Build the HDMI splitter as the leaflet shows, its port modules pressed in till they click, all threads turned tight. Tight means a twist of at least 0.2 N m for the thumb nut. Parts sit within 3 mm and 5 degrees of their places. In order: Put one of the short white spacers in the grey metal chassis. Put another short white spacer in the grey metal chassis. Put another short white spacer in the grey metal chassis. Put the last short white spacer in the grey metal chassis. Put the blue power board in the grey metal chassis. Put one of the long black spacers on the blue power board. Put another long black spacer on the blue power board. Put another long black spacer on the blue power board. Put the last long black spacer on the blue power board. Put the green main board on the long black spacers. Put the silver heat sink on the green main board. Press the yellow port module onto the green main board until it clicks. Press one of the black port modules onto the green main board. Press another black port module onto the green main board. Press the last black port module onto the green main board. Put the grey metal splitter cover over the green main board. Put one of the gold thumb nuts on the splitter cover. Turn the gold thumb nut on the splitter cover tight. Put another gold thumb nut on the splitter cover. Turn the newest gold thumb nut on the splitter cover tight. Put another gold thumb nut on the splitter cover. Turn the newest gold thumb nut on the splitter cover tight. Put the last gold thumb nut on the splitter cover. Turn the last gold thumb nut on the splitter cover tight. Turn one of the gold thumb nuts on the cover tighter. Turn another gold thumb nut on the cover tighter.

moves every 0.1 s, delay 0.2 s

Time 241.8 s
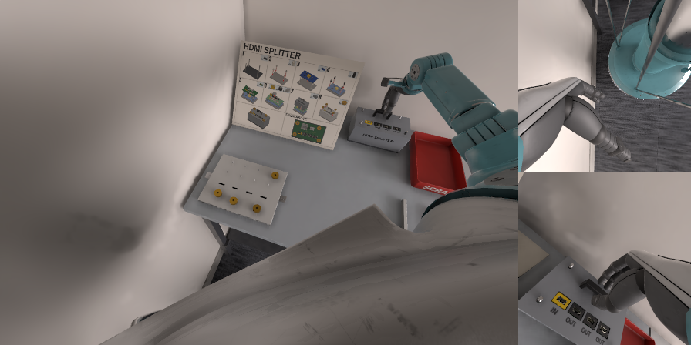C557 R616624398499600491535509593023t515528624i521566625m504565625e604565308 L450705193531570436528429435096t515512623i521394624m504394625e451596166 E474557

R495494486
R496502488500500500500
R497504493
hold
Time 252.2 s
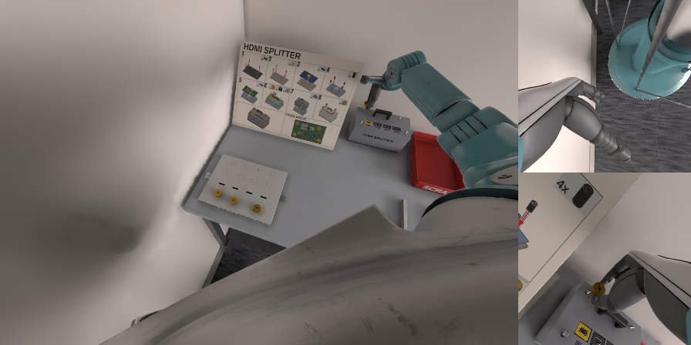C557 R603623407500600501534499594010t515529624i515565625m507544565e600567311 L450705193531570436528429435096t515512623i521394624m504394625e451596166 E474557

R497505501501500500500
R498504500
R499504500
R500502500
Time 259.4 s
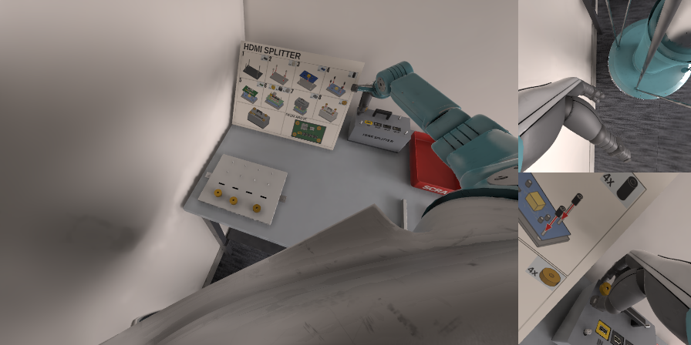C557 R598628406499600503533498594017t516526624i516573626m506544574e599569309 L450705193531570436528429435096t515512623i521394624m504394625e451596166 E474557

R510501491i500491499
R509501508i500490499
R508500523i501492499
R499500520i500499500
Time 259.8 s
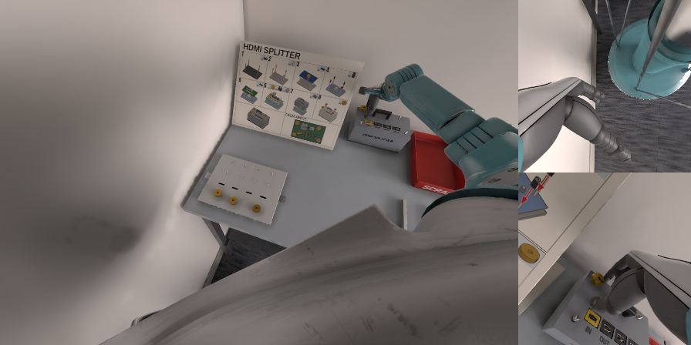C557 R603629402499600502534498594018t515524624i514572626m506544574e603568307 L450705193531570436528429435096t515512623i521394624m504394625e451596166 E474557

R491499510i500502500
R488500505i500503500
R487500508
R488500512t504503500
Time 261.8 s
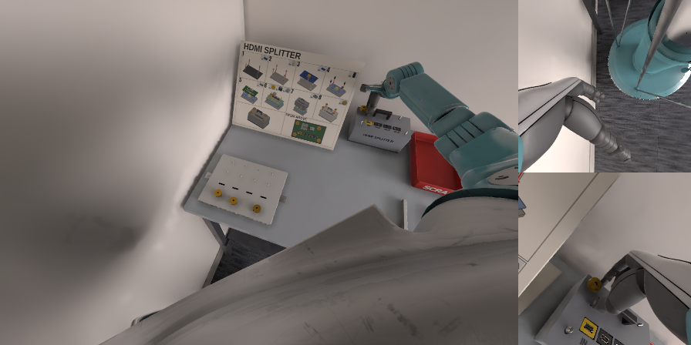C557 R604629406499600502534498594016t515524625i515567625m506544574e599568310 L450705193531570436528429435096t515512623i521394624m504394625e451596166 E474557

R505498510
R498498509
R490500505
R487500505
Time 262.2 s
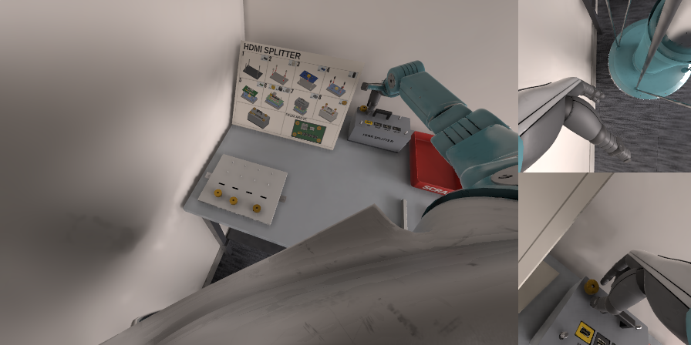C557 R605628408499600502534498594017t515524625i515569625m506544574e597568312 L450705193531570436528429435096t515512623i521394624m504394625e451596166 E474557

R487500508
R489500511t504502500
R490500510t505505499
R490500496t505508499
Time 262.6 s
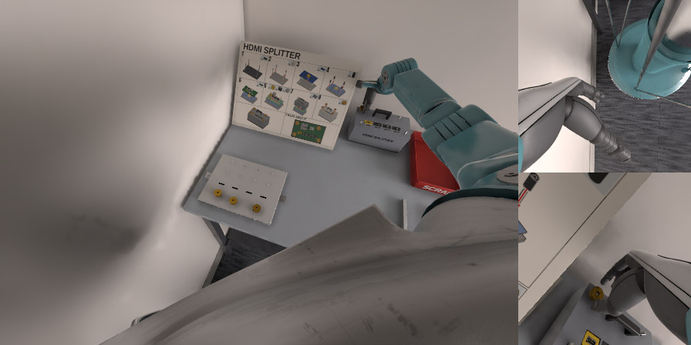C557 R602628410499600502534499594021t511520625i515569625m506544574e594568315 L450705193531570436528429435096t515512623i521394624m504394625e451596167 E474557

R491501479t503509499
R500501478t501504500e526502480
R508500488t499500500
R513501494
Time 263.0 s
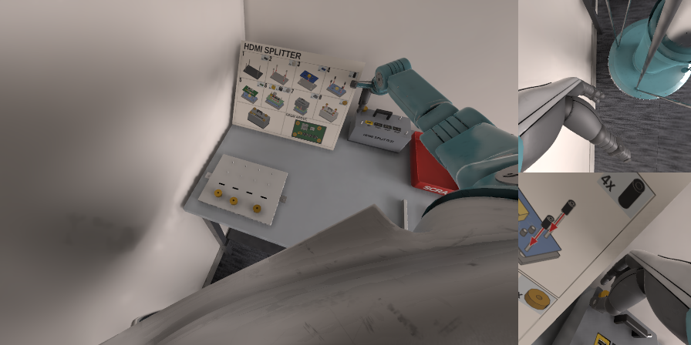C557 R597629408500600502534498594016t516525624i515569625m506544574e596570312 L450705192531570436528429435096t515512623i521394624m504394625e451596166 E474557

R514501492
R513501488t499499500i499494499
R510500490i500492499
R509500506i500491499
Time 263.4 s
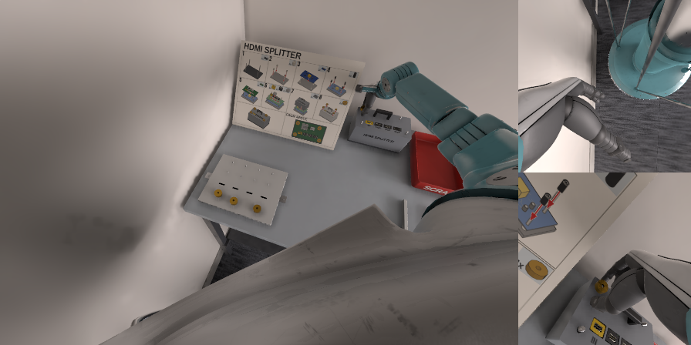C557 R601628404499600503533498594019t516525624i515575626m506544574e602568308 L450705192531570436528429435096t515512623i521394624m504394625e451596166 E474557

R509499523i501494499
R500499521i500499500
R491499511i500502500
R488500505
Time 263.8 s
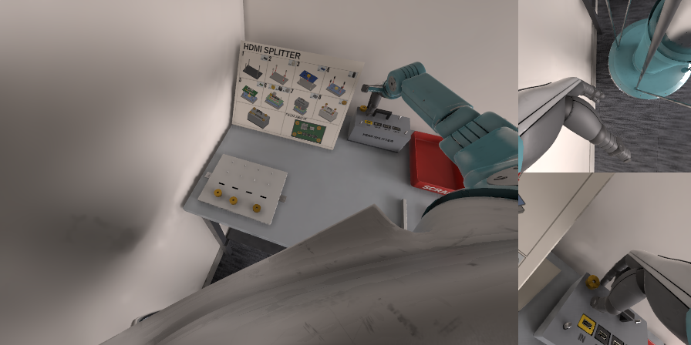C557 R605628407499600502534498594015t515525624i515567625m506544574e599568311 L450705193531570436528429435096t515512623i521394624m504394625e451596166 E474557

R487500508i500502500
R488500511t504502500
R490500510
R490501496t505508499
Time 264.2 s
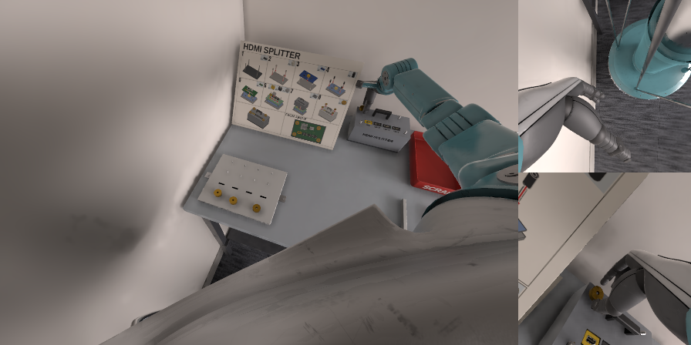C557 R602628410499600502534499594020t512520624i515568625m506544574e594568315 L450705193531570436528429435096t515512623i521394624m504394625e451596167 E474557

R492501480t504509499
R499501479t501504500
R508500488t499500500
R513501493
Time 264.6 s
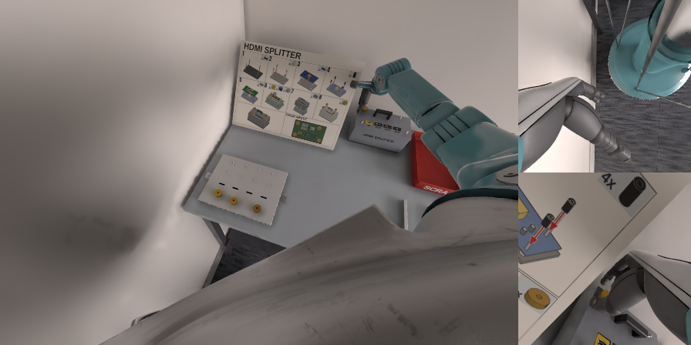C557 R598629408499600502534498594016t517525624i515569625m506544574e596569312 L450705192531570436528429435096t515512623i521394624m504394625e451596166 E474557

R514501492
R512500488t499499500i500494499
R509500490i500492499
R509500506i500491499
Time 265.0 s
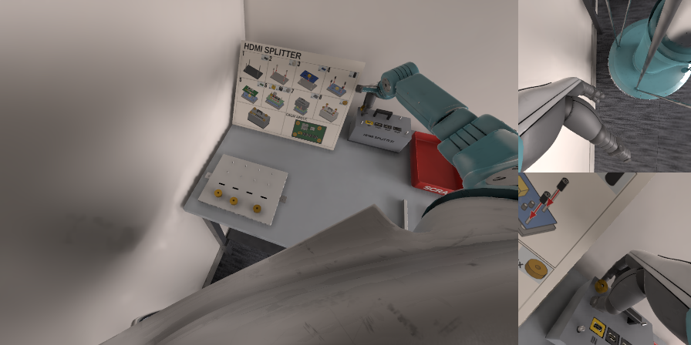C557 R601629404499600503534498594019t516525624i515575626m506544574e601568308 L450705192531570436528429435096t515512623i521394624m504394625e451596166 E474557

R509499523
R501499521i500499500
R491499511i500502500
R488499506
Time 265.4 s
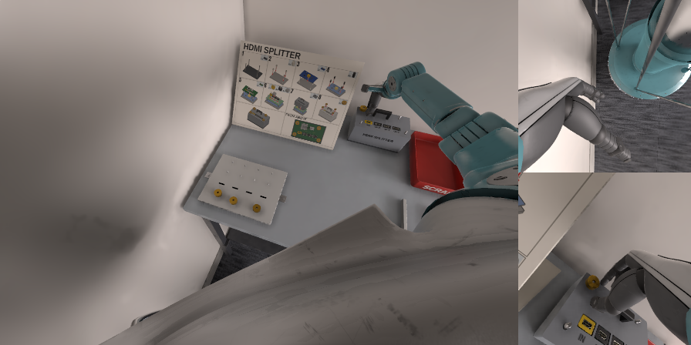C557 R605628407499600502534498594015t515525624i515567625m506544574e599568311 L450705193531570436528429435096t515512623i521394624m504394625e451596166 E474557

R486500508
R488500511t504502500
R490500510t505505500
R491500495t505508500
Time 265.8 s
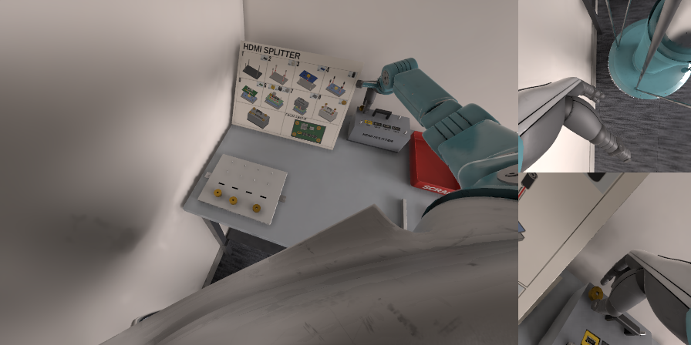C557 R602628410499600502534499594019t512521624i515568625m506544574e594568315 L450705193531570436528429435096t515512623i521394624m504394625e451596167 E474557

R491501479t503509499
R499501479t500504500
R508500489t499500500
R513501493t498498500i500499500
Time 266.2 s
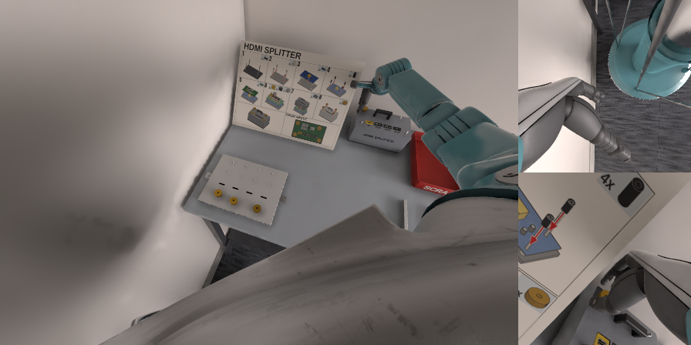C557 R597628408499600502534498594016t517525625i515569625m506544574e596569312 L450705192531570436528429435096t515512623i521394624m504394625e451596166 E474557

R516501491
R513501488i499495500
R510501490i500492500
R508500507i500491499
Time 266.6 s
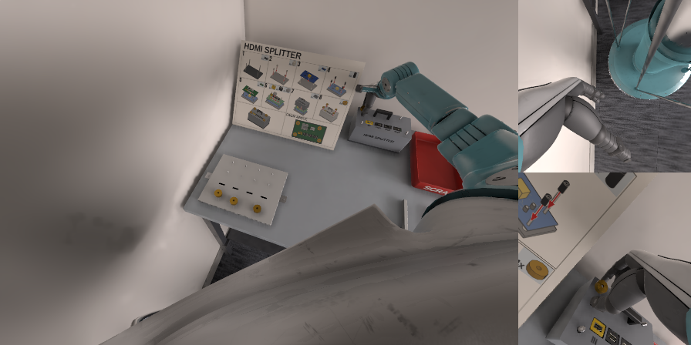C557 R601628404499600503533498594019t515525624i515575626m506544574e601569308 L450705192531570436528429435096t515512623i521394624m504394625e451596166 E474557

R509498523
R501499521i500500499
R491500511i500502500
R488500506
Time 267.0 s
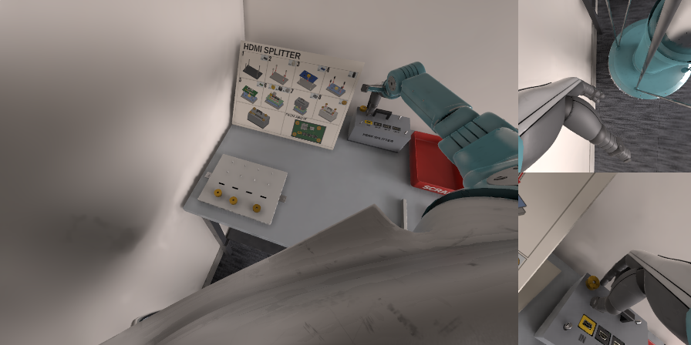C557 R605628405499600502534498594016t515524624i515567625m506544574e599568311 L450705193531570436528429435096t515512623i521394624m504394625e451596166 E474557

R487500507
R488500511t504503500i500501500
R490500510t505505500
R490500495t506509499
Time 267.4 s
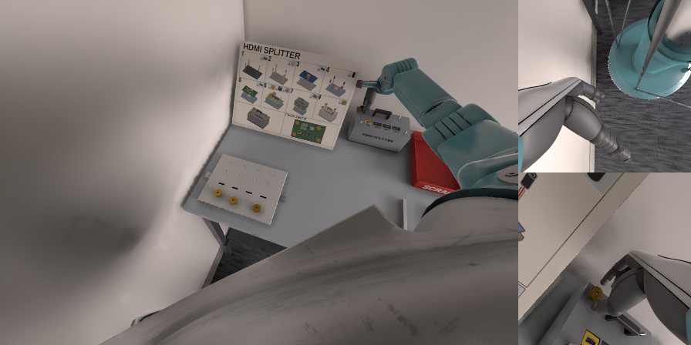C557 R602628410499600502534499594021t511520625i515568625m506544574e594568315 L450705193531570436528429435096t515512623i521394624m504394625e451596167 E474557

R491501479t504509499e526504478
R500502479t501504499
R508501488t499500500
R513501493t498498500
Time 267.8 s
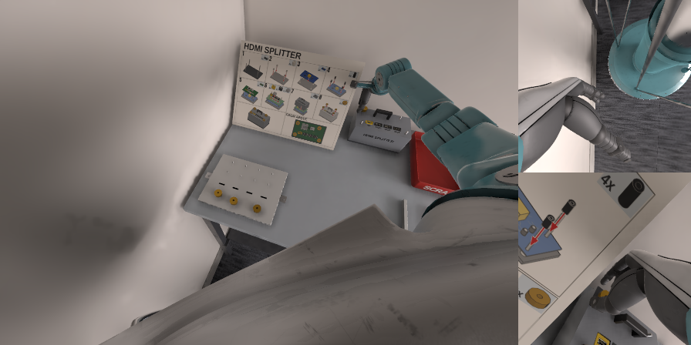C557 R597628408499600502534498594016t517525624i515569625m506544574e597569312 L450705192531570436528429435096t515512623i521394624m504394625e451596166 E474557

R514501492
R513500489i500494499
R509500489i500492499
R506501501i500492499
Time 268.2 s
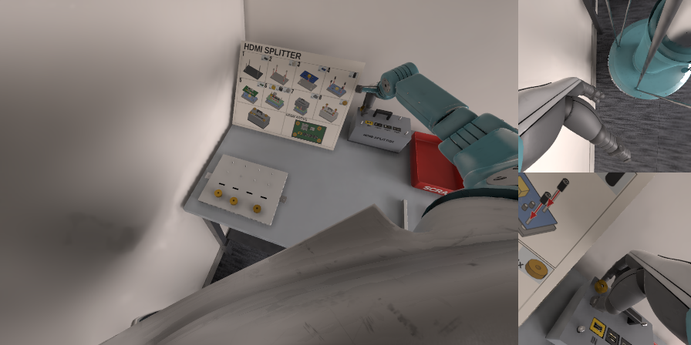C557 R601629404499600503533498594019t516525624i515575626m506544574e602568308 L450705192531570436528429435096t515512623i521394624m504394625e451596166 E474557

R505500513i500493499
R503500513i500499500
Ri500502500
R501500500i500503501
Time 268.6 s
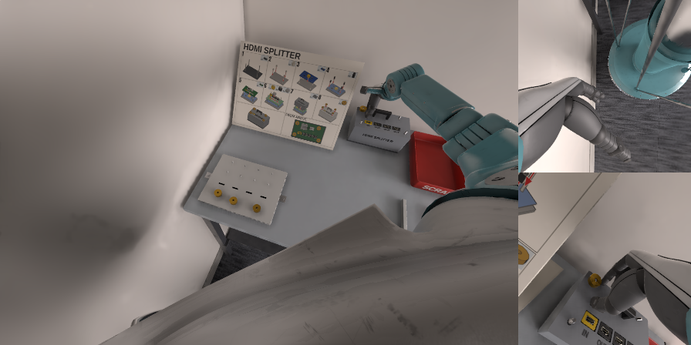C557 R604629405499600502534498594016t516524624i515567625m506544574e601568309 L450706193531570436528429435096t515512623i521394624m504394625e451596167 E474557

hold
R501500501
R503499505
R503499509
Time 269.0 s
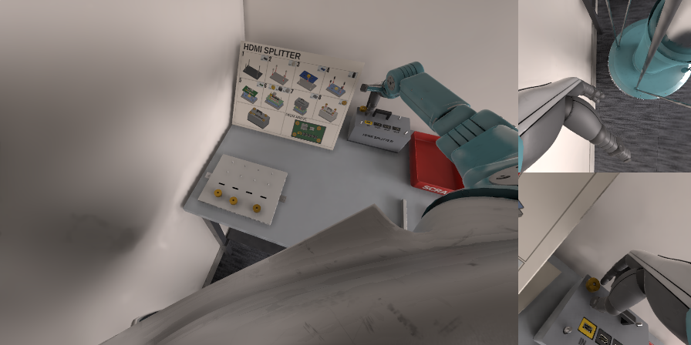C557 R605629406499600502534498594017t516524624i515569625m506544574e600567310 L450705193531570436528429435096t515512623i521394624m504394625e451596167 E474557

R497499508
R490499505
R487499505
R486500508
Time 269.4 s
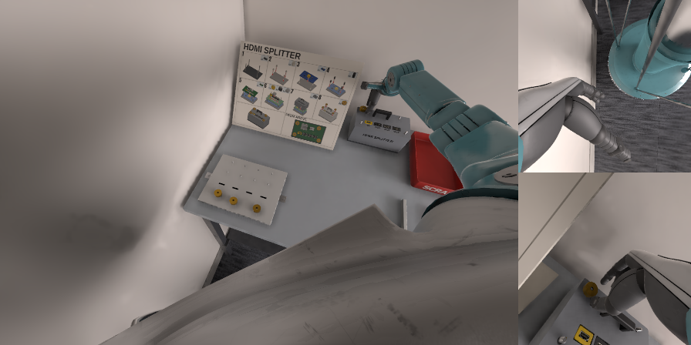C557 R605628408499600502534498594017t515524624i515570626m506544574e597567313 L450705193531570436528429435096t515512623i521394624m504394625e451596166 E474557

R488500511
R490500510t504505500
R490501495t504508500
R492501479t503509500
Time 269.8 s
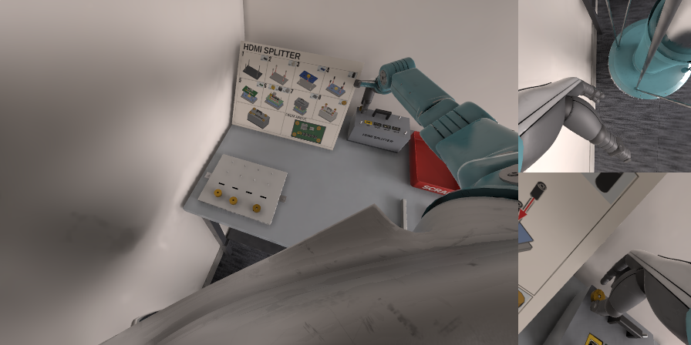C557 R600628411499600502534499594023t513518625i515570626m506544574e593567316 L450706193531570436528429435096t515512623i521394624m504394625e451596167 E474557

R500501478t501503500
R508500488t499500500
R513501494t499498500
R514501492i500495499
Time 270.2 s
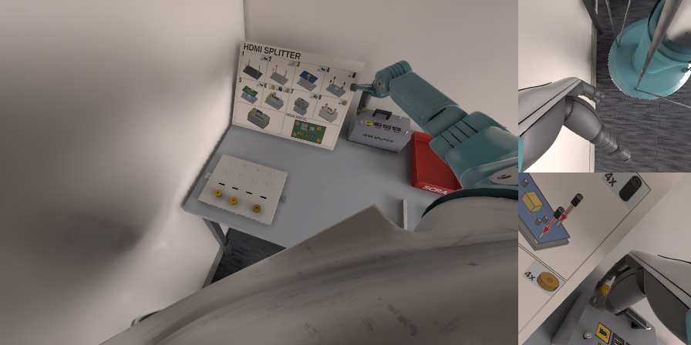C557 R597629407500600502534498594016t517526625i515570626m506544574e599569310 L450705193531570436528429435096t515512623i521394624m504394625e451596166 E474557

R513501488t499499500i499494499
R509500490i500492499
R508500507i500491499
R509499523i501493499
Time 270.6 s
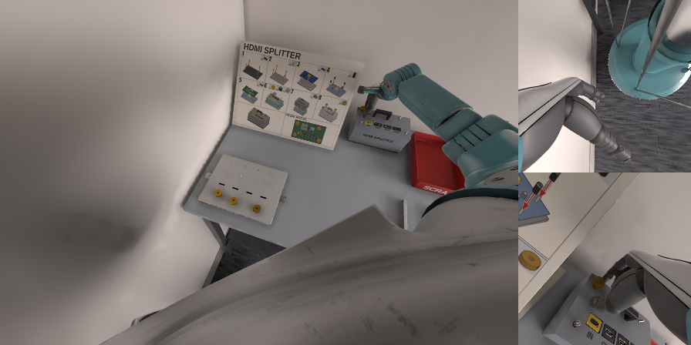C557 R602629403499600503534498594019t516525625i515574626m506544574e603568307 L450705193531570436528429435096t515512623i521394624m504394625e451596166 E474557

R501499521i500499500
R491499510i500502500
R488500505i500503500
R487500508
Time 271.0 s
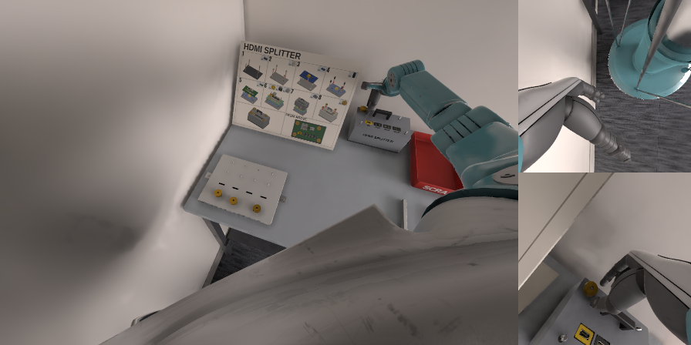C557 R605628408499600502534499594015t515524625i515566625m506544574e597567312 L450705192531570436528429435096t515512623i521394624m504394625e451596166 E474557

R488500511t504502499
R490500510
R490501495t506508499
R492501479t504509499
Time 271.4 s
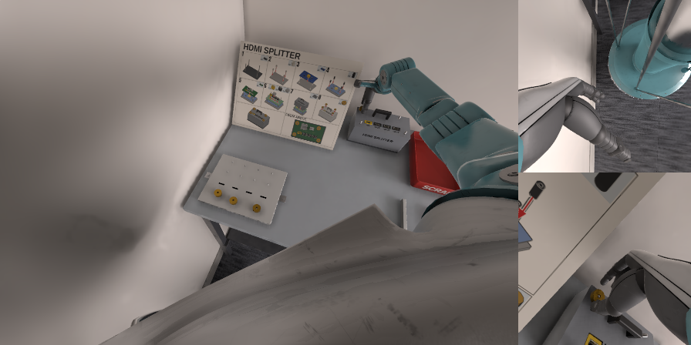C557 R600628411499600502534499594023t512518625i515568625m506544574e593567316 L450706193531570436528429435096t515512623i521394624m504394625e451596167 E474557

R500501479t501504500
R508500489t499500500
R513501493t498498500
R514501491
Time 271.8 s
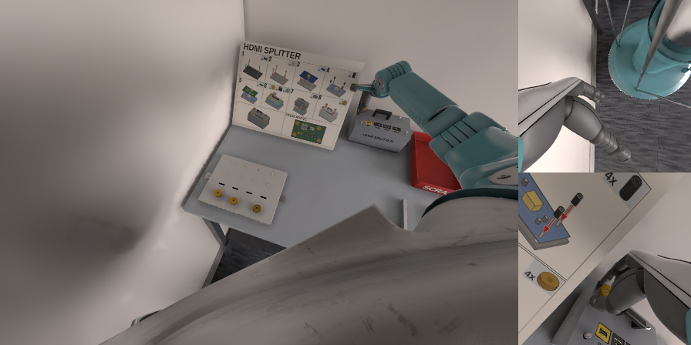C557 R597629406499600503533498594016t517526624i516571625m506544574e598569310 L450705193531570436528429435096t515512623i521394624m504394625e451596167 E474557

R513501488i499494499
R509500489i499492499
R506500502i500491499
R505500514
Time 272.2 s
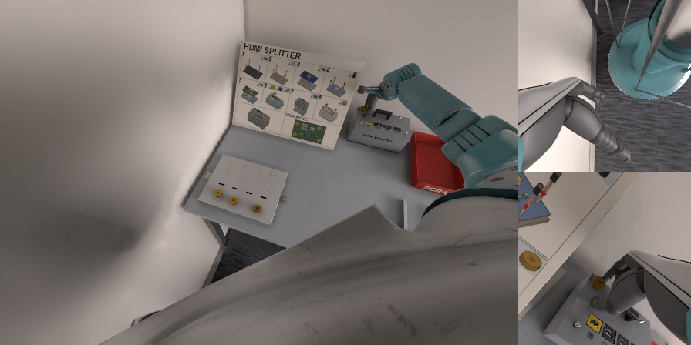C557 R602629404499600503533498594020t516524624i515575626m506544574e603568307 L450705192531570436528429435096t515512623i521394624m504394625e451596166 E474557

R497500516i500499500
R489500510i500502500
R491500504
R496500501
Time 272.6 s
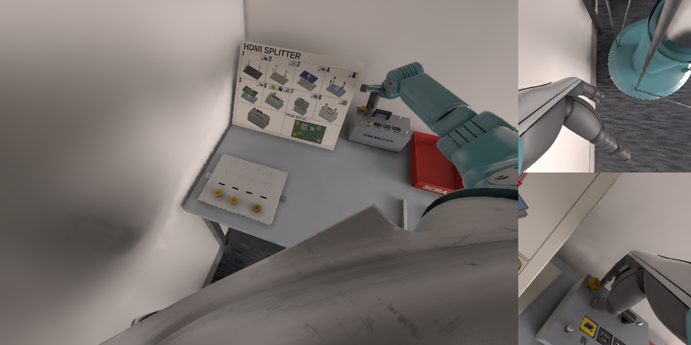C557 R604629406499600502534499594015t516524624i515566625m506544574e599568310 L450705193531570436528429435096t515512623i521394624m504394625e451596166 E474557

hold
hold
R500501500499484500500
R500502500498469499500
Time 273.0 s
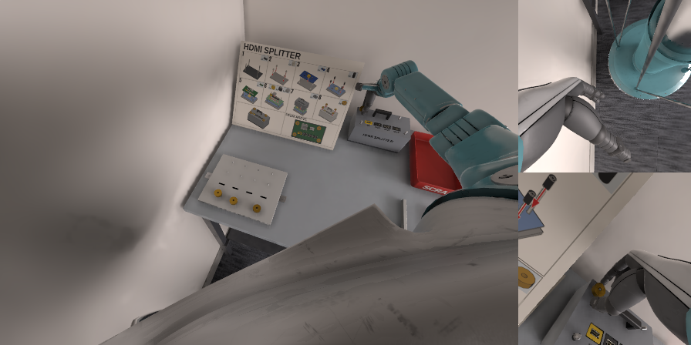C557 R601629407499600502534498594017t516524624i515568625m506544574e598568312 L450705193531570436528429435096t515512623i521394624m504394625e451596166 E474557

R501500500498465499500
R500500501499467499500
R499499501501475500500
R499499500501488500500
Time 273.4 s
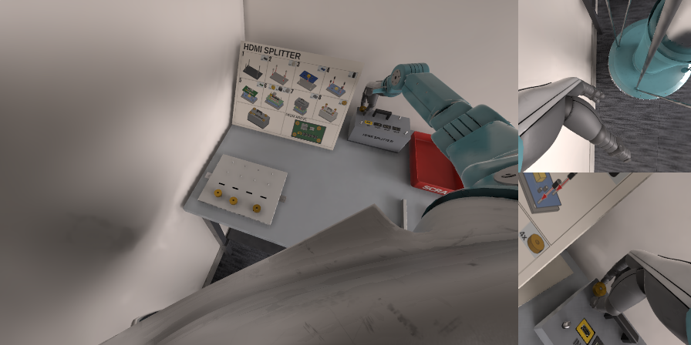C557 R601629407500600500507500600017t516524624i515569625m506544574e597566313 L450705193531570436528429435096t515512623i521394624m504394625e451596167 E474557

hold
hold
Ri500501500
Rt499504500i500496500
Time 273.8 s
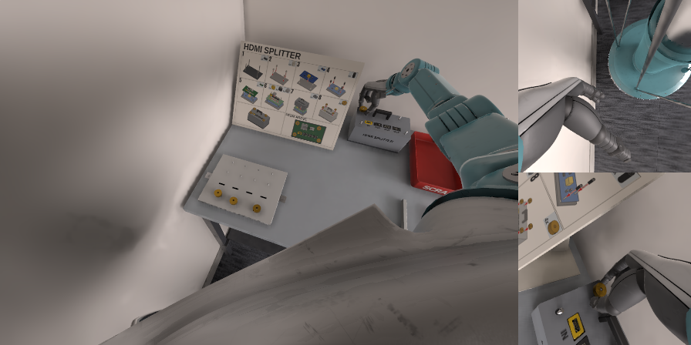C557 R601629407500600500479500598017t516524624i515569625m506544574e594565316 L450705193531570436528429435096t515512623i521394624m504394625e451596166 E474557

hold
hold
Rt500503500i500501500
Rt500503500
hold
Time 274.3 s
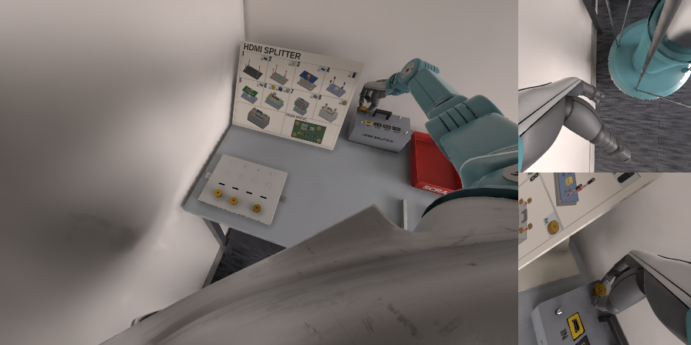C557 R601629407500600500479500598013t515527624i515567625m506544574e594565316 L450705193531570436528429435096t515512623i521394624m504394625e451596166 E474557

Rt500503500
Rt500501500
Rt501508498i501491498m500500499
Rt502517494i503481494m500500497
Rt503524491i504476491
Rm500500497
R500500500500504500500i503477492m500500497
R500500500500510500500m500500497e509500494
R500500500500514500500m500500497
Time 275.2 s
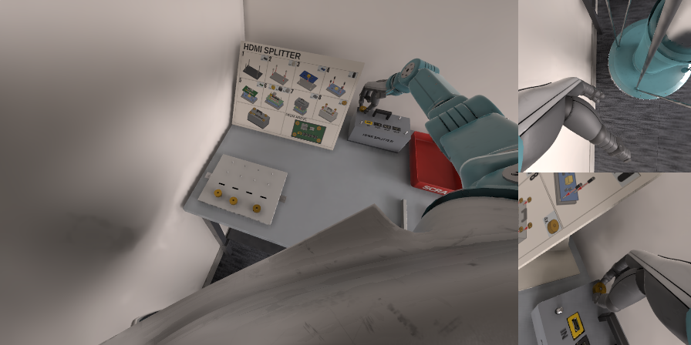C557 R601629407500600500479500598007t515532624i517565625m506544571e594565316 L450705193531570436528429435096t515512623i521394624m504394625e451596166 E474557

R500500500500516500500t503523491m500500497
R500500500500516500500
R500500500500516500500m500500497
R500500500500516500500
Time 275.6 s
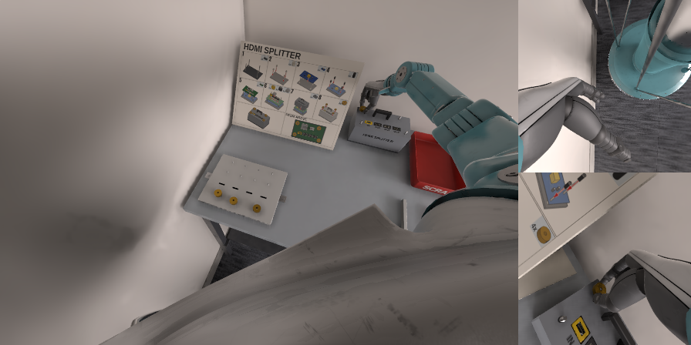C557 R601629407500600500497500600007t514532624i516565625m506544567e598565314 L450705193531570436528429435096t515512623i521394624m504394625e451596166 E474557

R500500500500517500500t505523491m500500497
R500500500500517500500
R501500501500516500500
R500500501500516500500m500501499
